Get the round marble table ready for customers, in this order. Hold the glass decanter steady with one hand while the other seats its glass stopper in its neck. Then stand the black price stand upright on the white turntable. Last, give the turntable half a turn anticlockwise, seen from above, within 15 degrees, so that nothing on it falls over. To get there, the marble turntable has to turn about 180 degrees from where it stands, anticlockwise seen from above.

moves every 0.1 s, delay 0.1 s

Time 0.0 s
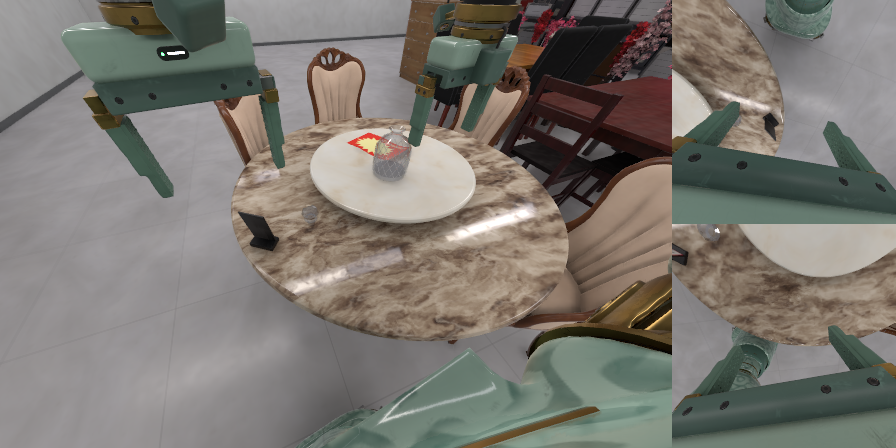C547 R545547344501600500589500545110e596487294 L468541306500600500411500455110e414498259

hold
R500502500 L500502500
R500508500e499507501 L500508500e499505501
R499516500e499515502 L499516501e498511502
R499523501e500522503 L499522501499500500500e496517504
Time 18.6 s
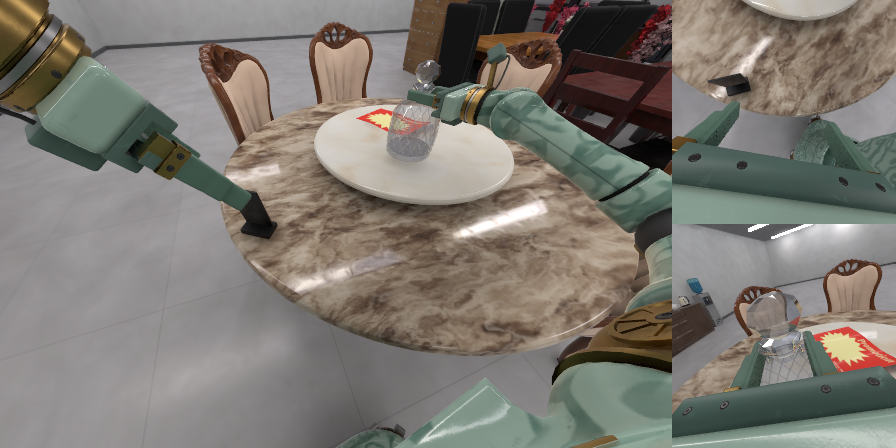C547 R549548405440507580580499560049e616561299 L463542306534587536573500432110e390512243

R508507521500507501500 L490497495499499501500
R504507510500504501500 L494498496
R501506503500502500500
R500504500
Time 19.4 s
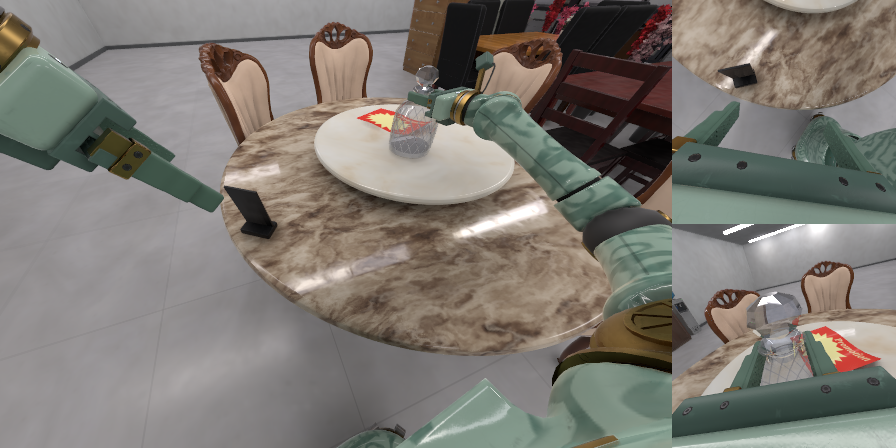C547 R553553416450508586587499550049e609567305 L458541305532588535574500433110e388512239

R499502499500500500540
R500502499500500500540
R500502499500500500540
R499500499500500500534
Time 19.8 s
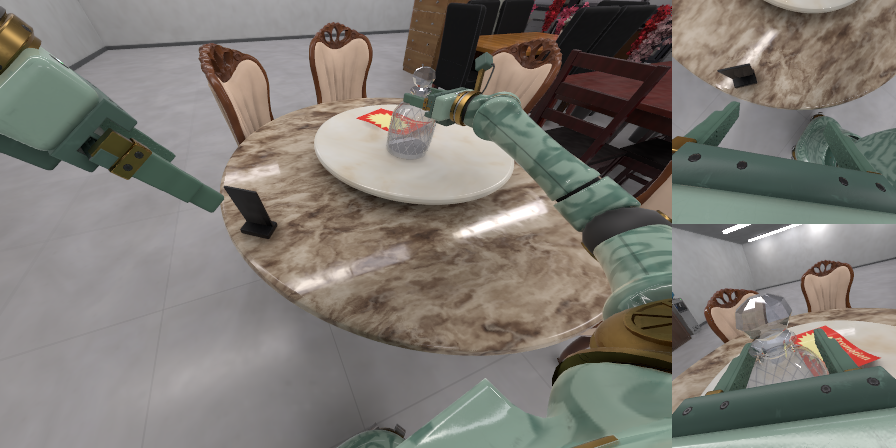C547 R553553416450508586587500550088e609567305 L458541305532588535574500433110e388512240

hold
hold
R502500498
R504499494
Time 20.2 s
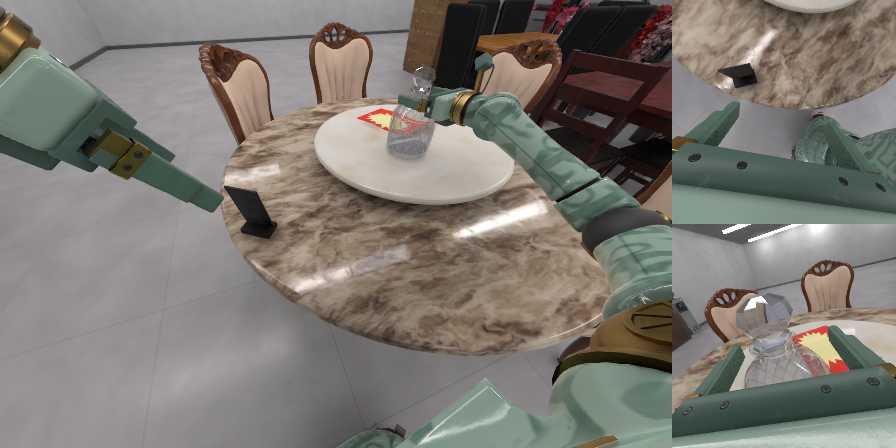C547 R553553416450508586587500550110e609567305 L458541305532588535574500433110e388512239

R508498487
R512496479
R511497471500499500500
R504497464499498499500e522490474
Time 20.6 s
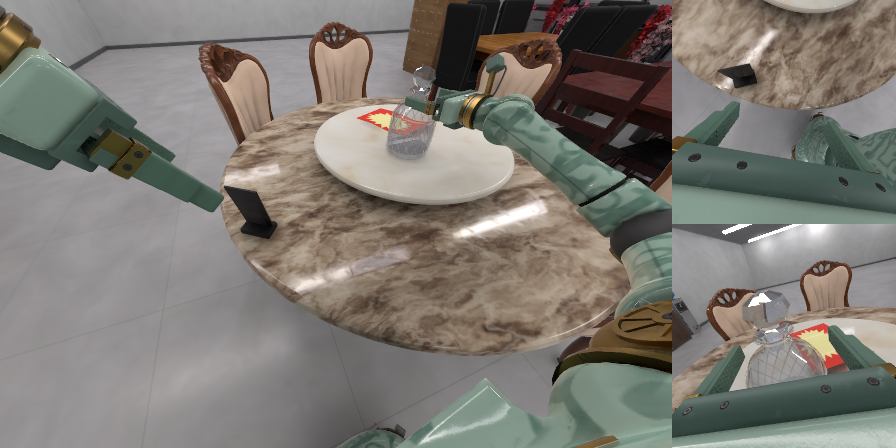C547 R557553410450508586587500550110e614565300 L458541305532588535574500433110e388512239

R493499460497497497500e515499477
R479501460496495495500e508506484
R466504462494494494500
R454506463493493493500
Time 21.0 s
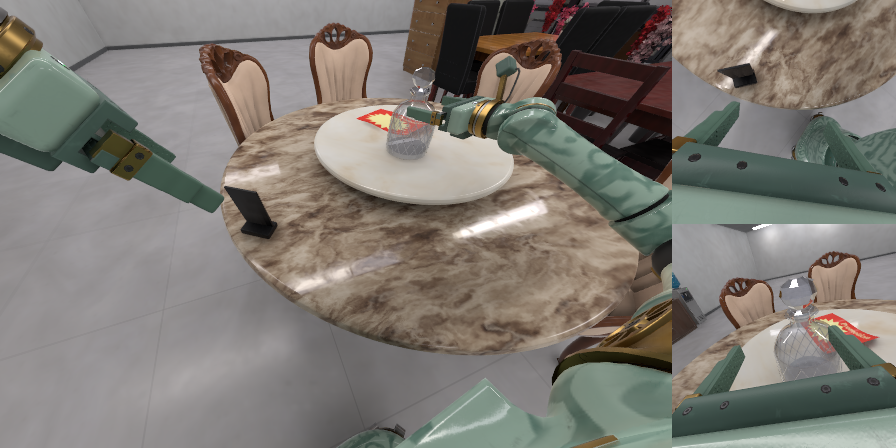C547 R552553394446514583584498555110e621564291 L458541305532588535574500433110e388512240

R447506463493492492500
R446507464493491491500e495480517
R446508464493490491460e488490522
R446508465493490491460e478507527
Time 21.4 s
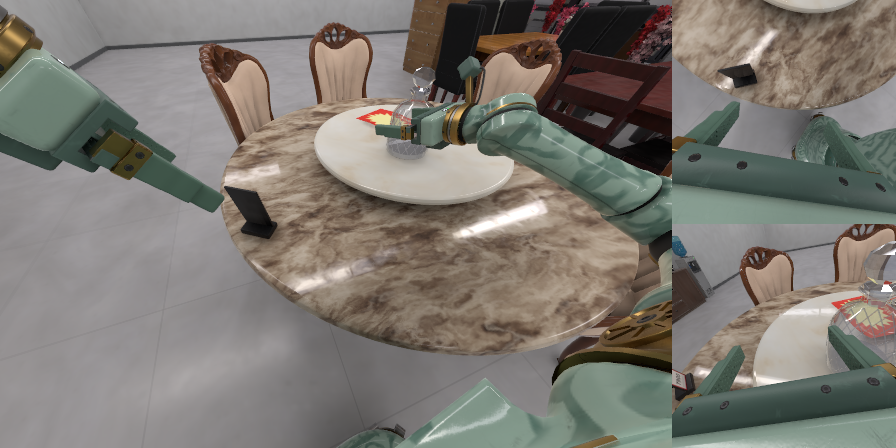C547 R530557379440529575577494564110e620560295 L458541305532588535574500433110e388512240

R445509465493490490460e467518532
R444507465493489490473e459519534
R445507465494489490500e454516534
R444507466494488489500e449511534
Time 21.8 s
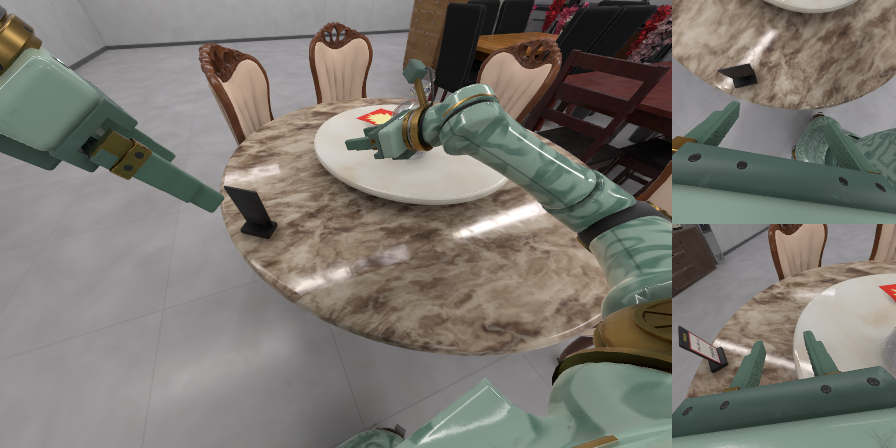C547 R508560365436545562566491575050e607566307 L458541305532588535574500433110e388512240

R445508467495488488500
R445508468496488488500
R446508469496487488500
R446508471496487487500
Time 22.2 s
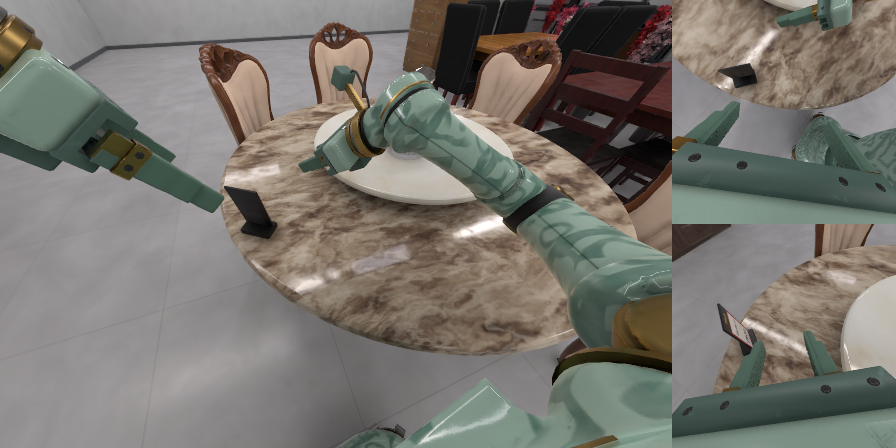C547 R484564351435559547550486585050e585568321 L458541305532588535574500433110e388512240

R450507473497487488500
R457506477498488490500
R467505482499491492500
R478503488499494495500
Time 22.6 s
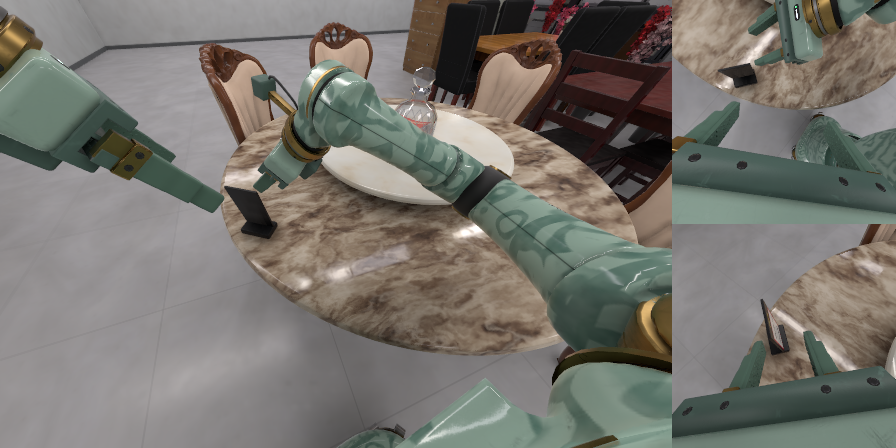C547 R464567341439572534531483593050e562564328 L458541305532588535574500433110e388512240

R487501493500496497500
R495500497500498499500
hold
hold
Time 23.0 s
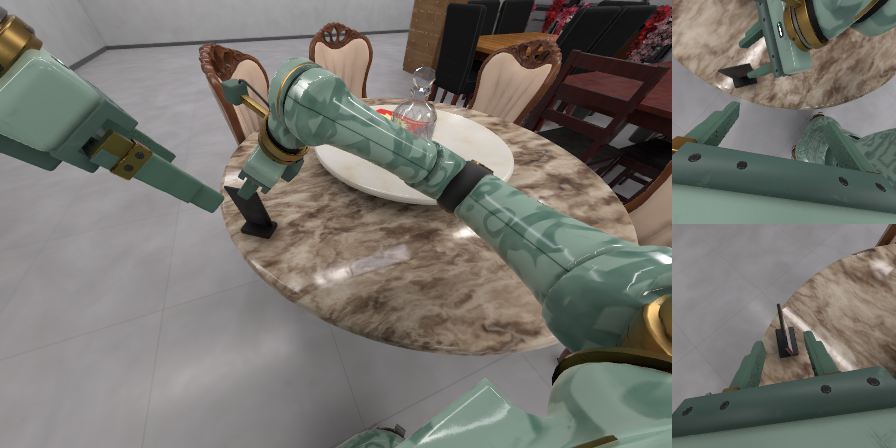C547 R459568338441574530526482595050e554562328 L458541305532588535574500433110e388512240

hold
hold
R501499500
hold
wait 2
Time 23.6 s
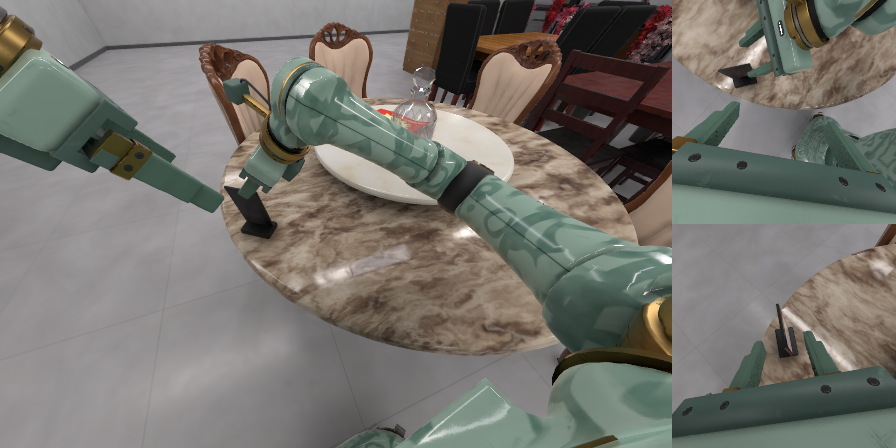C547 R459568338440574530526482595050e555562328 L458541305532588535574500433110e388512240

R497503501e496506498
R494507503
R488514505
R483519507
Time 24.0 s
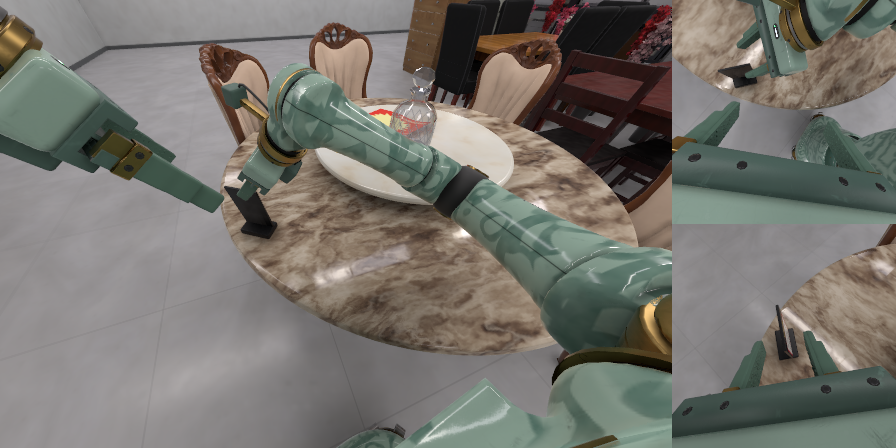C547 R458570340440574530526482595050e553564328 L458541305532588535574500433110e388512240

R480522508
R481523508
R484520507
R487515506
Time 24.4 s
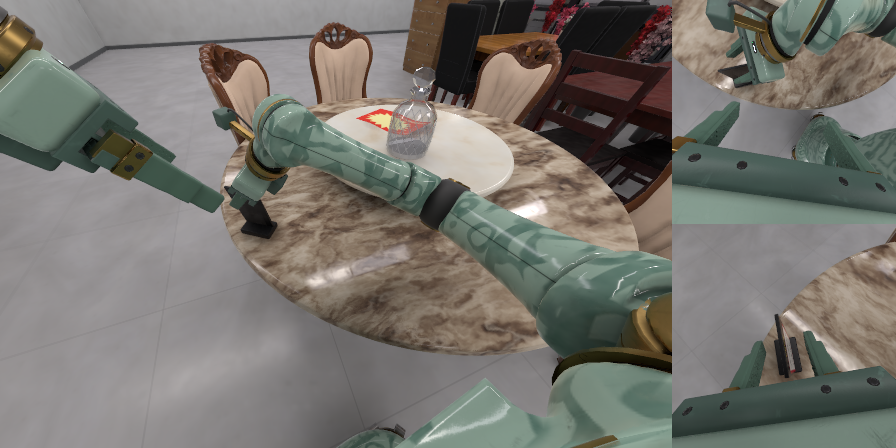C547 R450579343440574530526482595050e548569325 L458541305532588535574500433110e388512240

R492509504
R496505502
R498502500
hold
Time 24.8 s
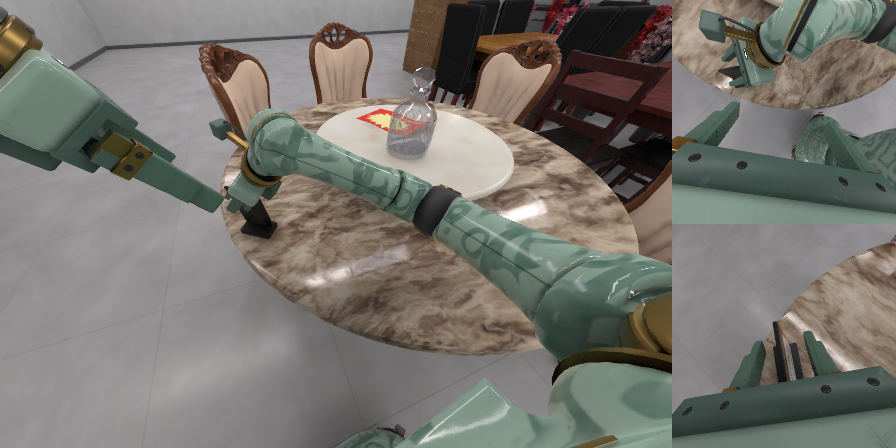C547 R446583345440574530526482595050e545572324 L458541305532588535574500433110e388512240

hold
hold
R501499500500500500460
R501499500500500500460
R501499500500500500460
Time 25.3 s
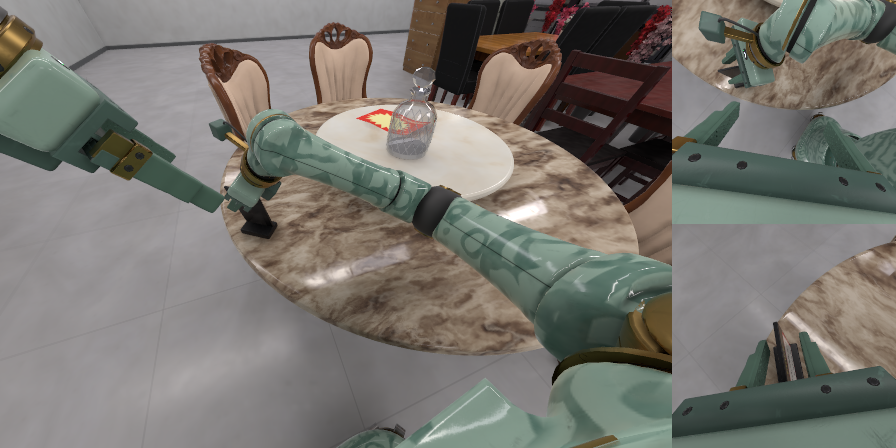C547 R446583345440574530526482595024e545572324 L458541305532588535574500433110e388512240

R500499499
hold
hold
R501497500
R501493500
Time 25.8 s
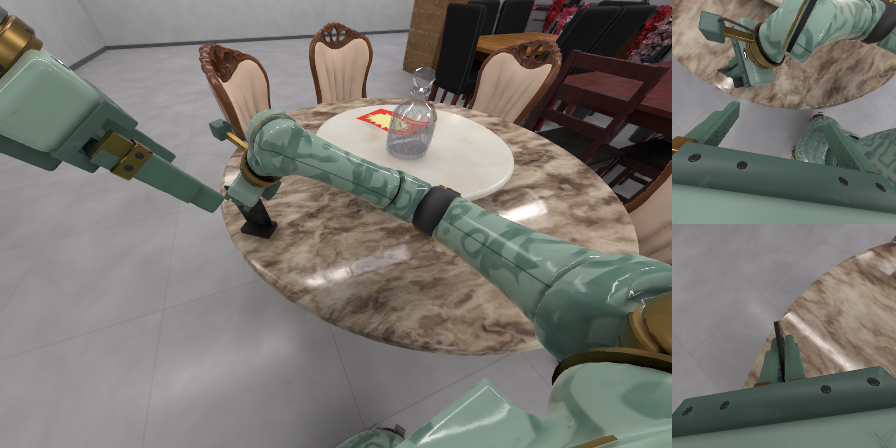C547 R446583345440574530526482595004e545572324 L458541305532588535574500433110e388512240

R505486504
R511479510500502500500
R520473520500504500500
R528470529500505500500
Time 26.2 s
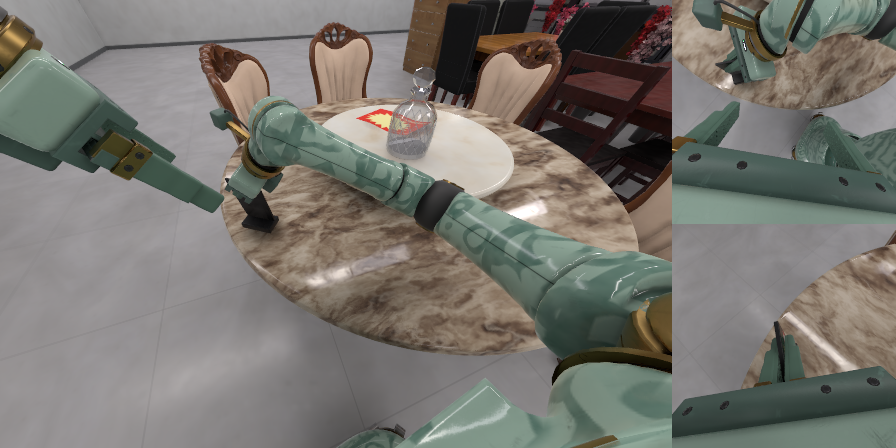C547 R448578347441574531527482595004e546569325 L458541305532588535574500433110e388512240

R534469537500506500500
R538469542500507501500
R541472544500508500500
R543476546500508500500
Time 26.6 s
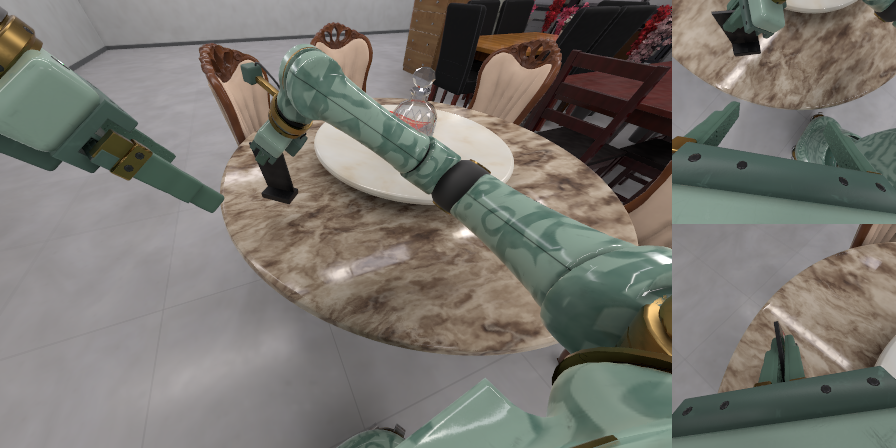C547 R462566362443574536535483592004e554561329 L458541305532588535574500433110e388512240

R544482547501508500500
R544489548501509500500
R544495549500509500500
R545499549500509500500
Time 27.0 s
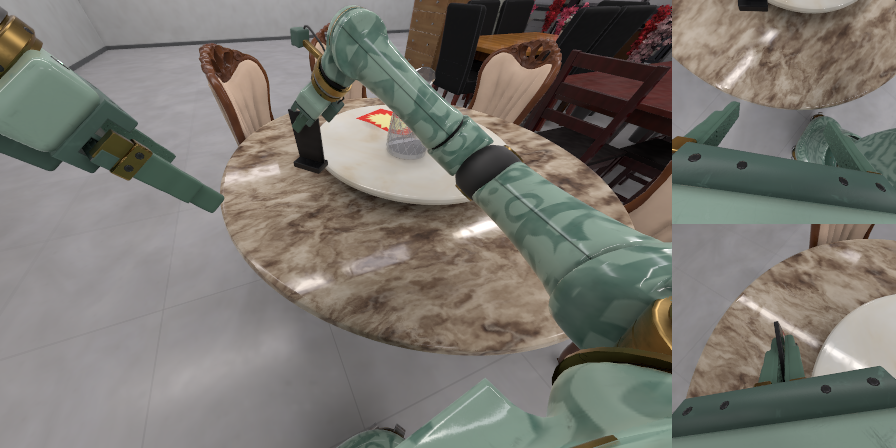C547 R480558382448574542546483587004e563556330 L458541305532588535574500433110e388512240

R547502550501509500500
R547502550501509500500
R543503547501509500500
R539504542501508500500
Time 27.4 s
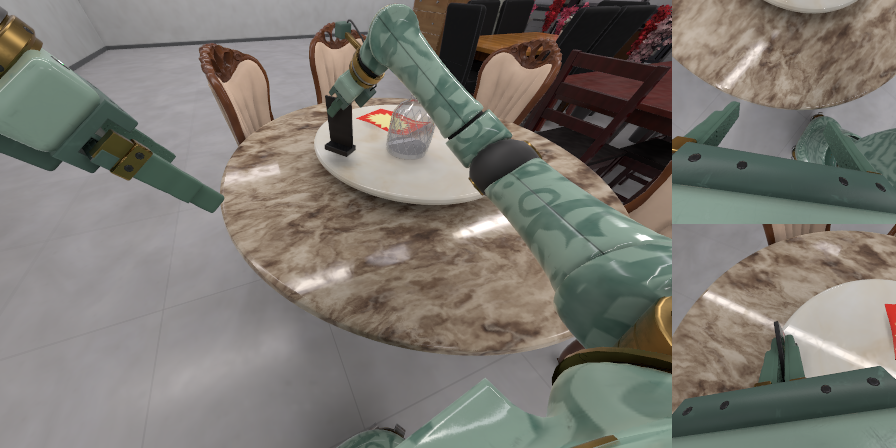C547 R499559403453574548556483581004e567553330 L458541305532588535574500433110e388512239

R532507534501507500500
R523510524501505499500
R512511514501503499500
R504511505
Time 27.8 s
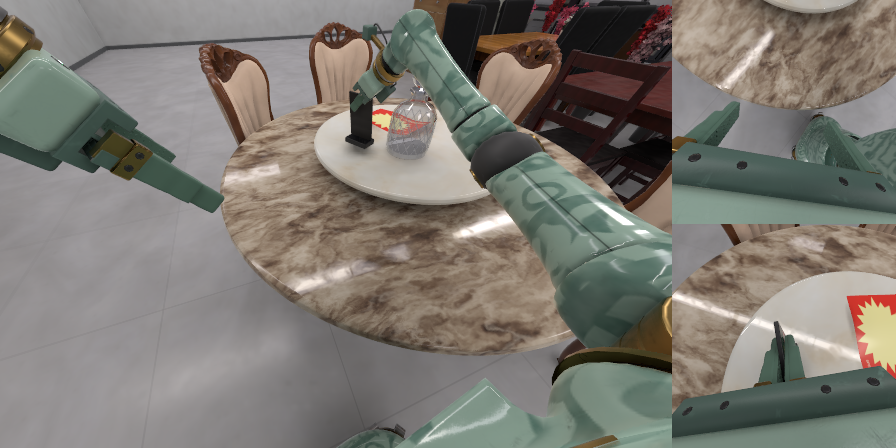C547 R513562418458574552564483575004e566551330 L458541305532588535574500433110e388512239

R501509501500501500500
R500506499
R500503499
R500501499
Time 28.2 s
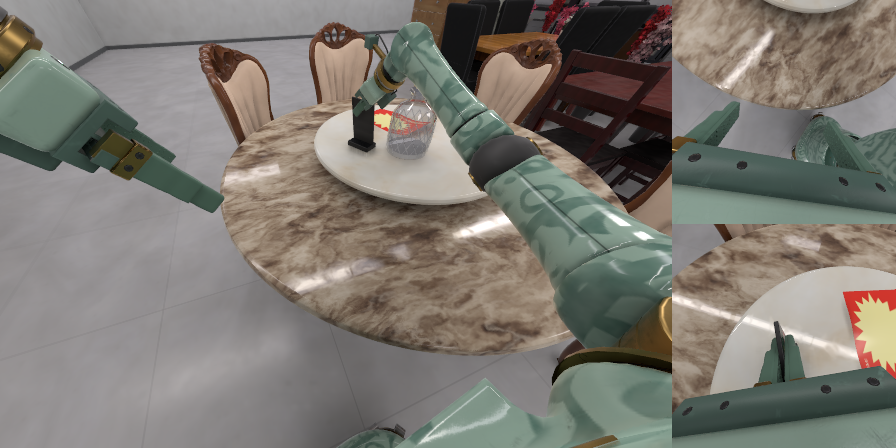C547 R514566419459574553565482574004e566552330 L458541305532588535574500433110e388512239

hold
hold
hold
R500500499500500500540
R500500499500500500540
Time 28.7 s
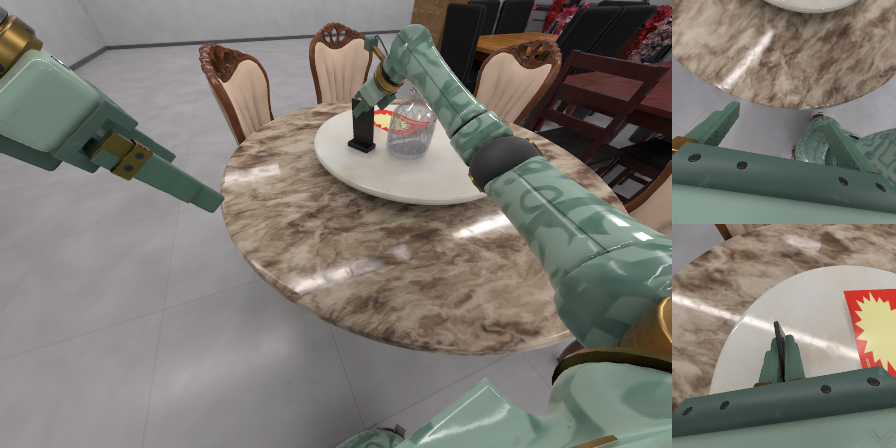C547 R514566419459574553565482574004e567553330 L458541305532588535574500433110e388512240

R500500500500500500537
hold
R501498499
R502494496
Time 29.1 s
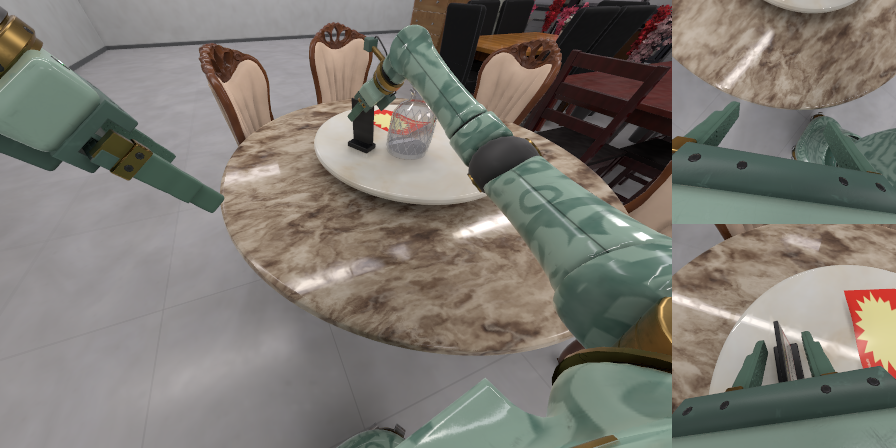C547 R514567419459574553565482574045e566553330 L458541305532588535574500433110e388512240

R504490494
R508482489
R510476484
R507472479499500500500
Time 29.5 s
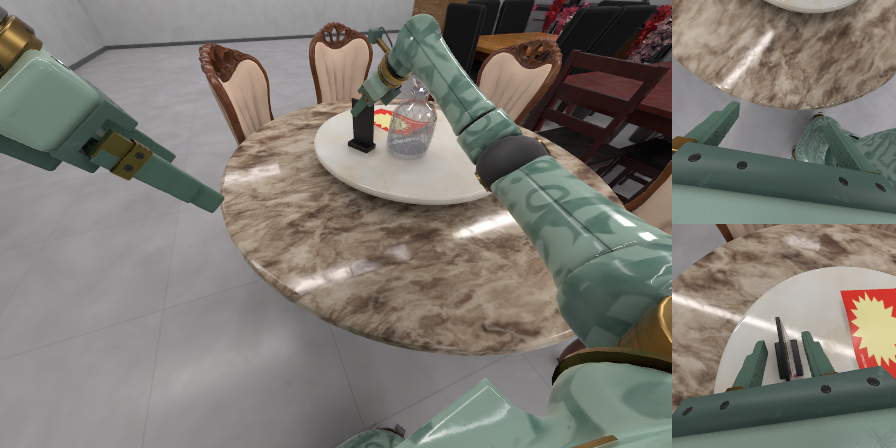C547 R517561416459574553565482574045e569552329 L458541305532588535574500433110e388512239

R500473476498501499500
R488484475498504498500
R478498477497508497500
R470517483496512497500
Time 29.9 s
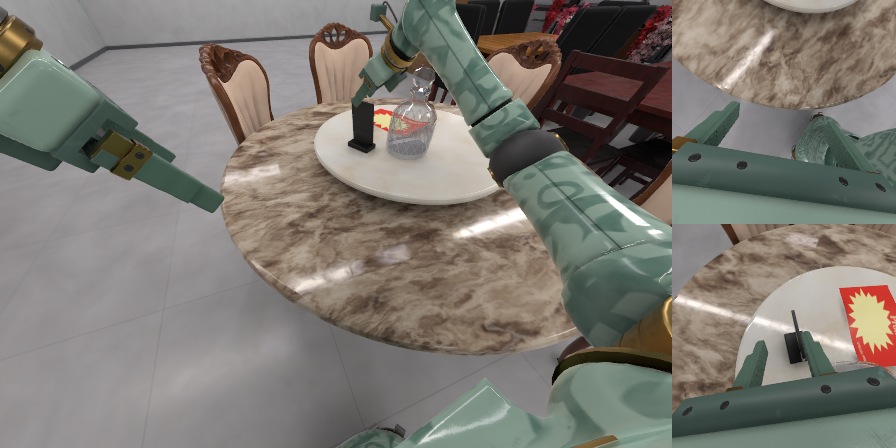C547 R515553407463576554568482572045e573550329 L458541305532588535574500433110e388512240

R469532489497517498500
R476545496498521499500
R485551501498522500460
R493550505499519500460
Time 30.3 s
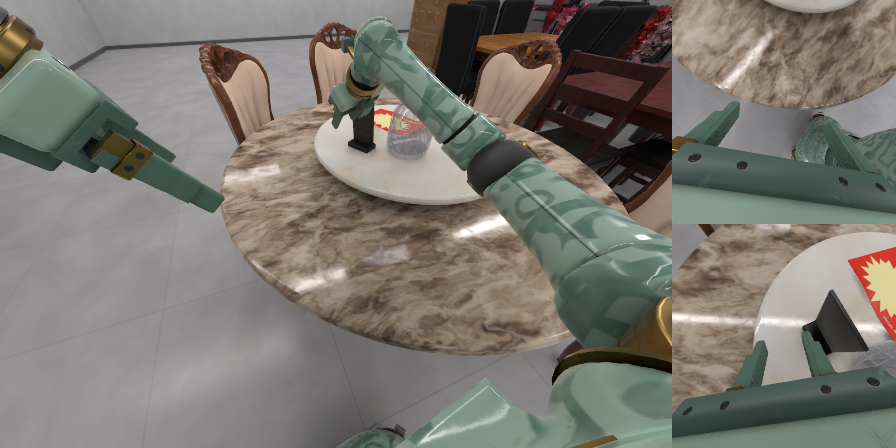C547 R504568403480579558584483552045e566554330 L458541305532588535574500433110e388512240

R498544505500515500465
R500536504500511500500
R500527502500506500500
R501519501
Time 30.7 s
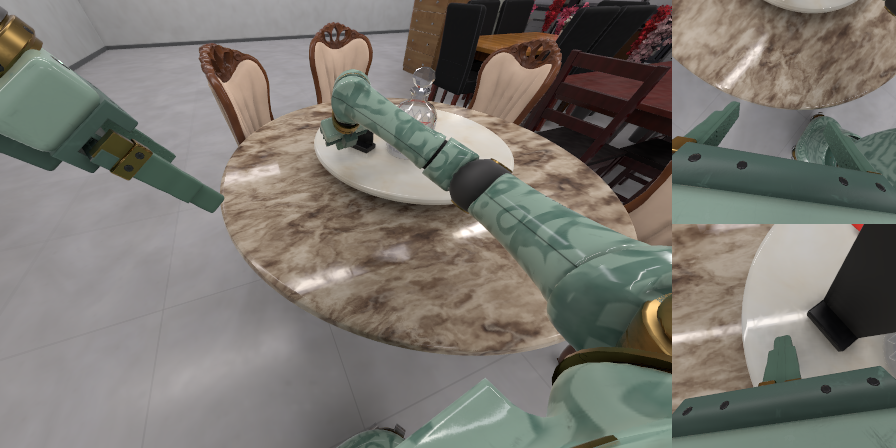C547 R502586405492579560592483535000e561562328 L458541305532588535574500433110e388512240

R501514500
R501508500
R500508499 L500500500
hold
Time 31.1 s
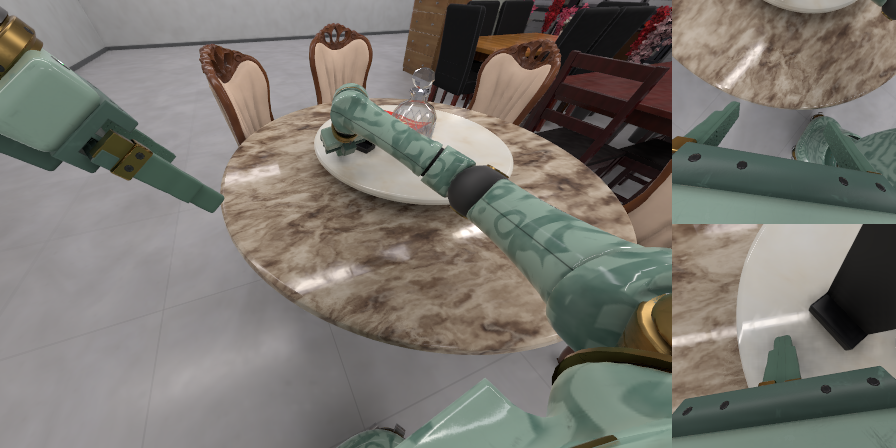C547 R502590406492578561593483534000e561564328 L458541305532588536574500433110e388512240

hold
hold
R503509496498501499500
R506509491
R511509484497502499500
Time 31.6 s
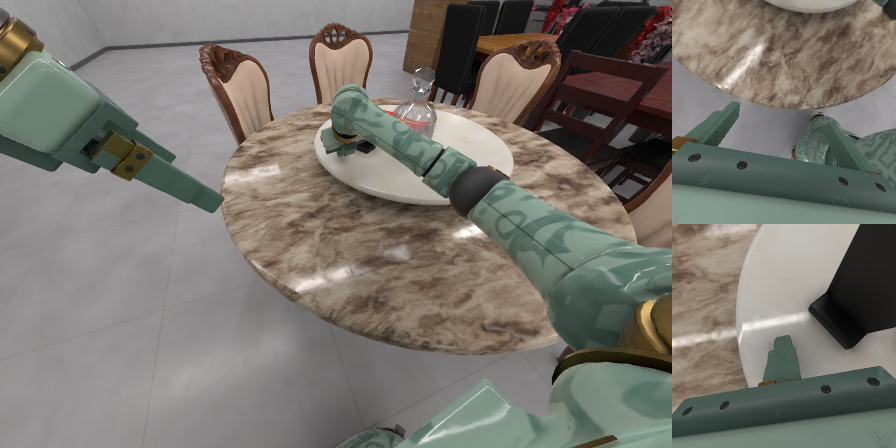C547 R503589405492578562593483533000e562564328 L458541305532588535574500433110e388512240

R516509479497503499500
R523509473496504499500
R530509468496505499500
R539509465497506499500
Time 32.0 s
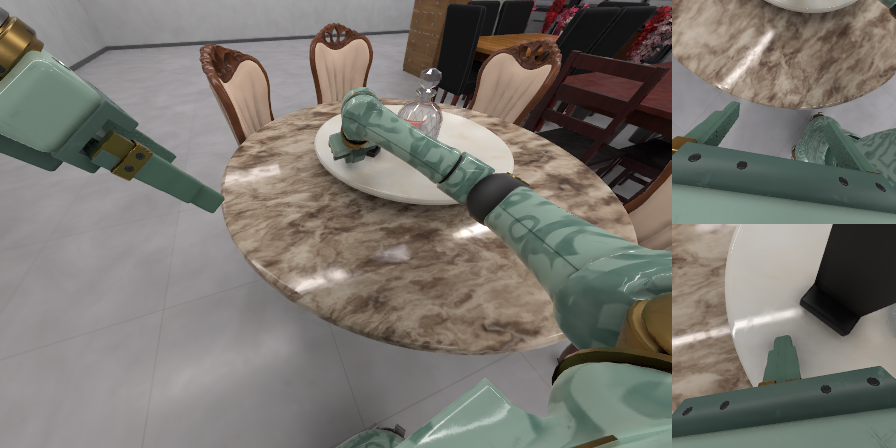C547 R510589395495580560594485529000e570567326 L458541305532588535574500433110e388512240

R545509464498507498500
R551509467498508498500
R554509472499508498500
R556509478501508498500
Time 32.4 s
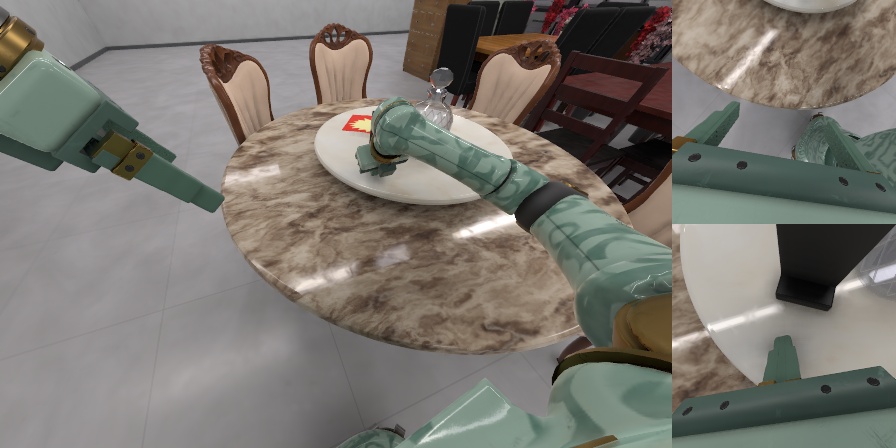C547 R528589379500581558597485521000e589567320 L458541305532588535574500433110e388512240

R559509482502509498500
R561509487503509498500
R563509493504509498500
R564509499505510497500
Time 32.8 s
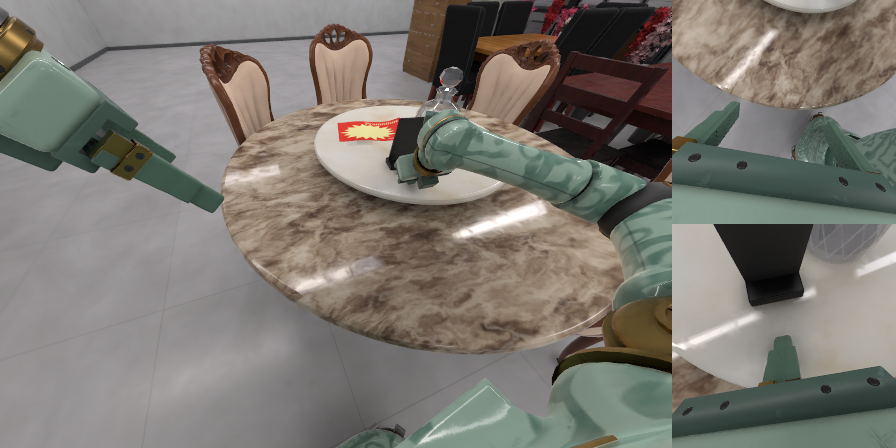C547 R551589371507578562598484509000e610558309 L458541305532588536574500433110e388512240

R565509505506511497500
R564509511507511497500
R563509516508511496500
R557509519508510496500 L501501503
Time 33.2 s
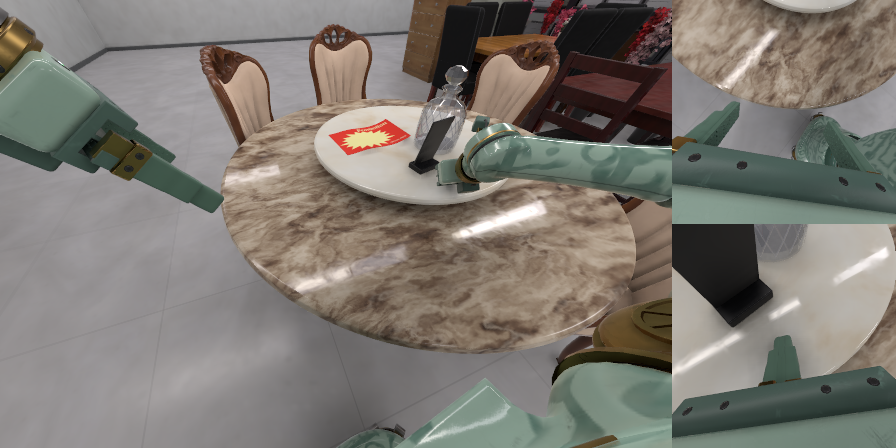C547 R576589372518571568598481494000e624541295 L458541305532588536574500433110e388512241

R550509519507509497500
R539509517505507498500
R529509513504506498500
R519509508502504499500e500506501
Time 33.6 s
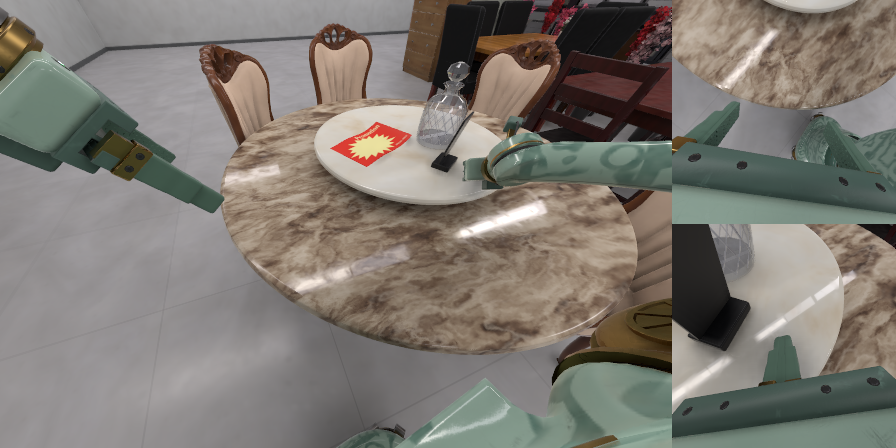C547 R596589379530561574595478480000e626532289 L458541305532588536574500433110e388512240

R512509505500503500500
R506509501 L501500501
R503509499497501500500
hold
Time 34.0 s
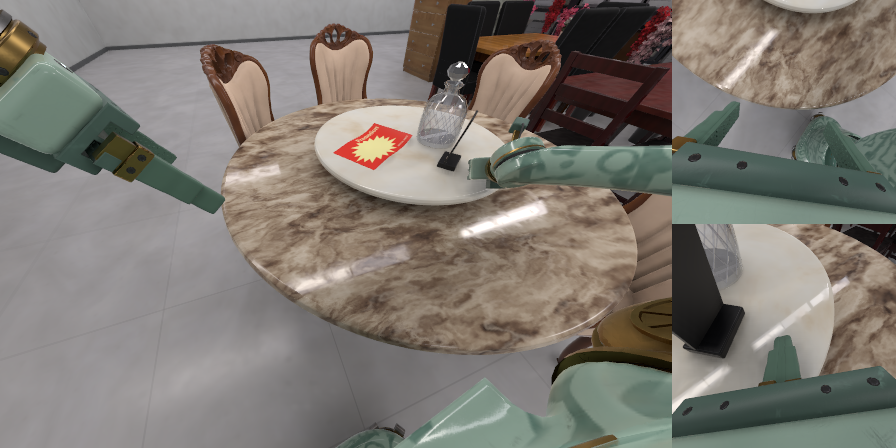C547 R600589381533557575595478476000e626533288 L458542305532588536574500433110e388512240

hold
R502505498
R501500498
R496492497498499502500
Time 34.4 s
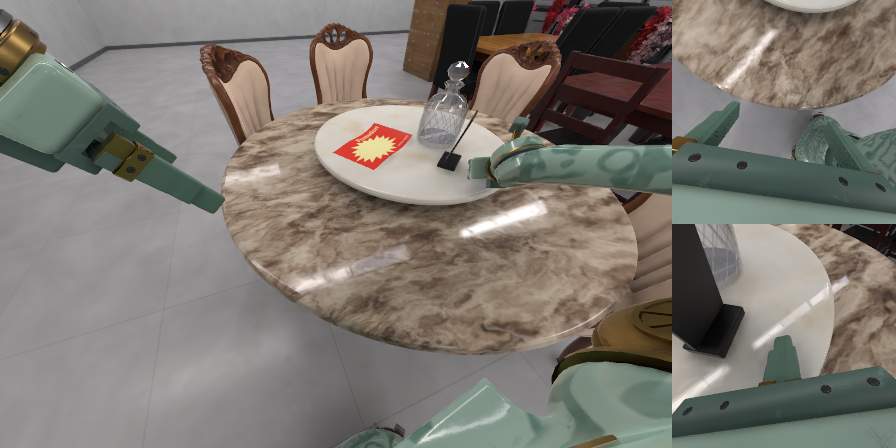C547 R600589381533558575594478476000e626533288 L458542305532588535574500433110e388512240

R489484495499498504500
R474481491501496509500
R459487488501494514500
R444493486501492518500 L500500500
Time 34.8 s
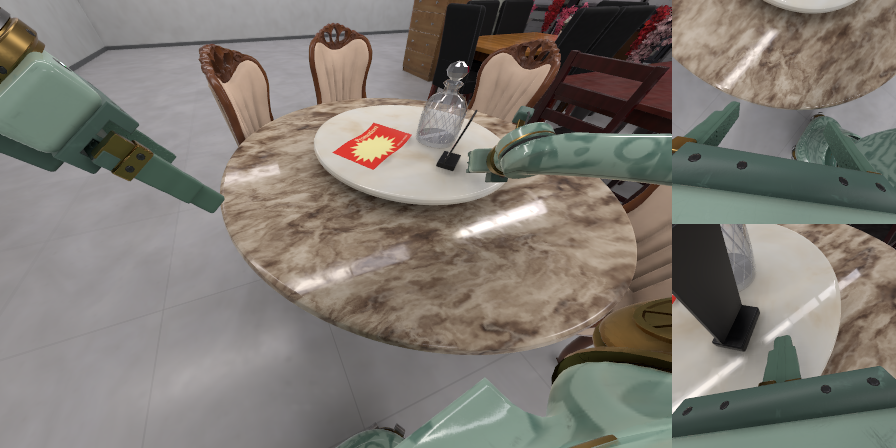C547 R592583378524561576597487480000e627530286 L458541305532588535574500433110e388512240

R437499486501491520500
R438502487500491520500
R446505490500492517500
R462510493500495512500 L500500499
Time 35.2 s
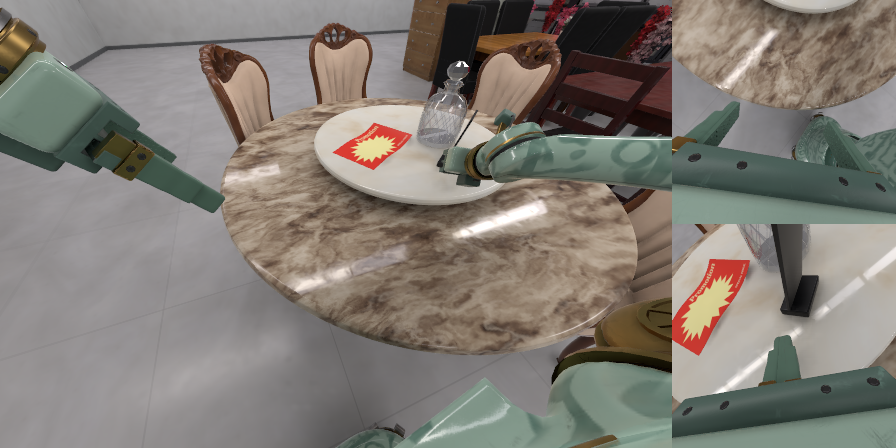C547 R567583373497563577599515491000e626533288 L458541305532588535574500433110e388512240

R478514496500497507500
R489515498
R496514499500499501500
R500511499
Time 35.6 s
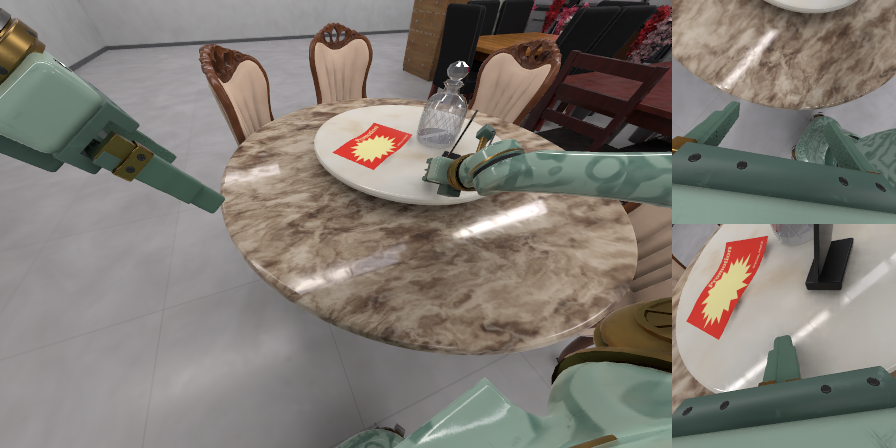C547 R558589371489563577597523495000e625538291 L458542305532588535574500433110e388512240

R501509500
hold
hold
R506509500497501500500
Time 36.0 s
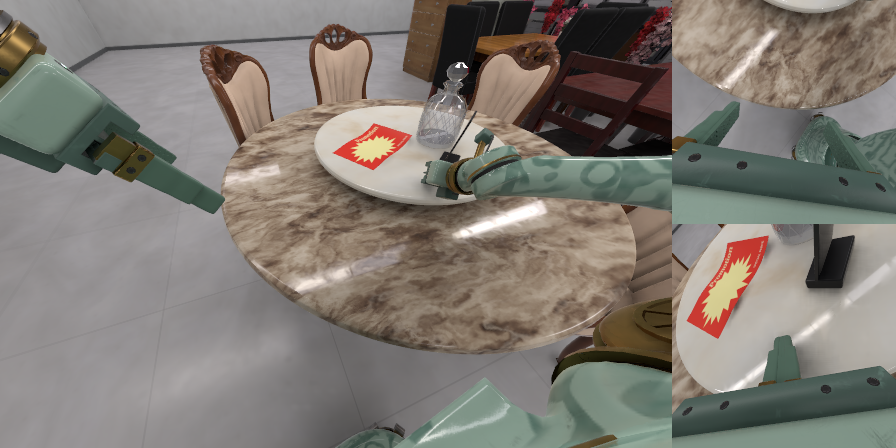C547 R558589372489561578597524496000e625539292 L458542305532588536574500433110e388512240

R512509501496504500500
R523509504496507500500
R532509507496510500500
R543509512495514500500
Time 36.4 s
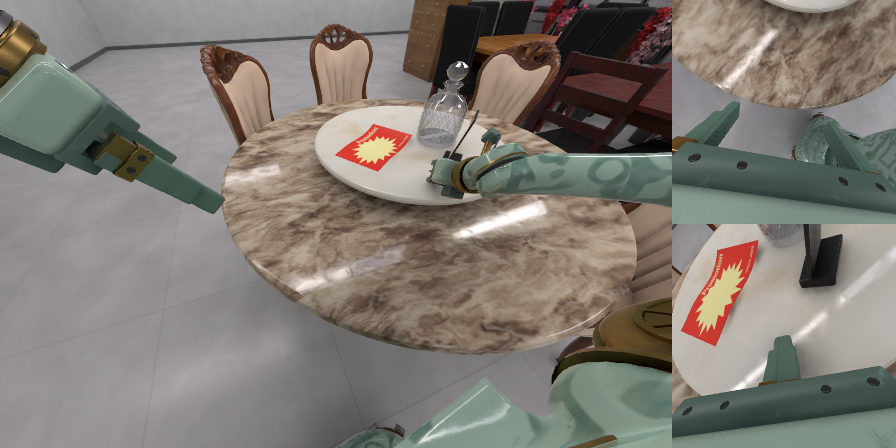C547 R564589372493563578596524490000e625537291 L458542305532588536574500433110e388513240

R551510517495516500500 L501500502
R557509524495517500500
R559509530496517500500
R556509535497516501500 L501501503
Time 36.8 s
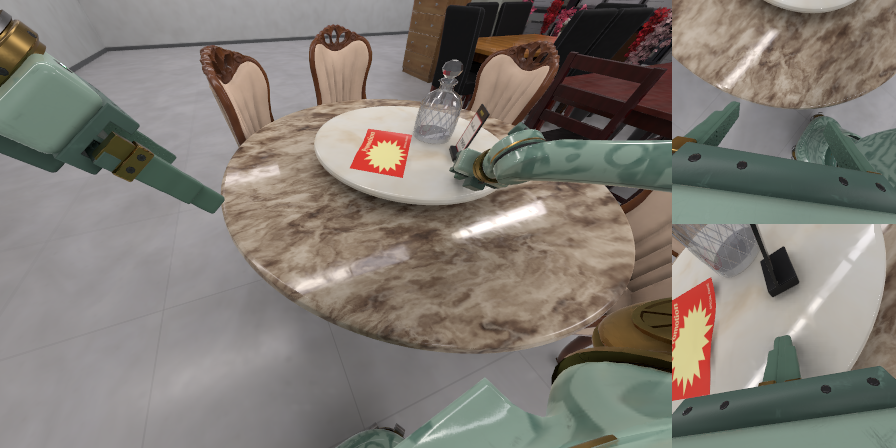C547 R584589379510567574592523467000e626532288 L458542305532588536574500433110e388513241

R552509539497515501500
R544509542497512501500
R540508546498510502500
R536508549499509502500
